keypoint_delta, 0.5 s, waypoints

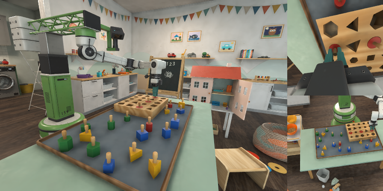R 96 229 970, 0 100 0, -43 0 -90, 17. Base. Camera 1050, 1 24 97, 100 -3 0

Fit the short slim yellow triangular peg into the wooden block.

R500482499507500513494500486 B500500500
